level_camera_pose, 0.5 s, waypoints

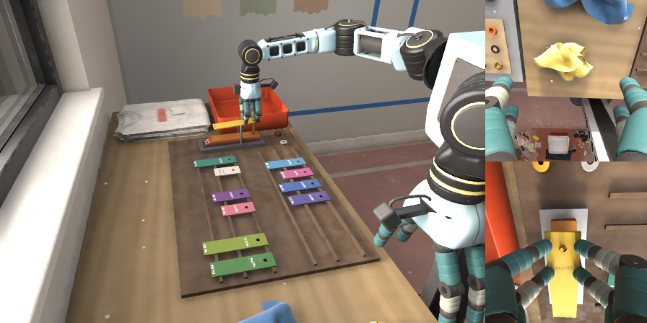R 19 525 1097, 0 100 2, 20 2 -98, 22, tips 19 -22 129, 19 16 127, -19 16 129, -19 -22 131. L 223 363 306, -1 100 1, -25 -1 97, 112, tips 19 66 131, 19 -66 131, -19 -66 131, -19 66 131. Base. Camera 1434, -1 54 84, 100 1 0
R505631524500600502520502402022t500500500i500500500m500500500r500500500 L556591326499600501475499597112t500500500i500500500m500500500r500500500 B500500500

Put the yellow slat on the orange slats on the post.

R503632525500600500520500402007t500509499i500493500m500492498r500513496 L554591328500600500475500597112
